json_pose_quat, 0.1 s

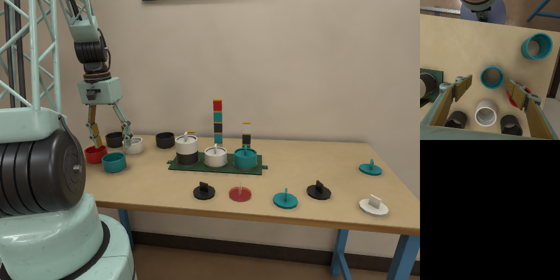R 553 41 893, 0 -3 -100, 23 97 -3, 110. Base. Camera -392 -301 1289, 92 -3 -39, -5 -100 -3
{"arm": {"position": [0.553, 0.041, 0.893], "rotation": [0.002, 0.115, 0.993, -0.013], "gripper": 0.110}, "base": [0.000, 0.000, 0.000]}

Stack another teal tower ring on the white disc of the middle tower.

{"arm": {"position": [0.553, 0.049, 0.881], "rotation": [0.001, 0.114, 0.993, 0.000]}}
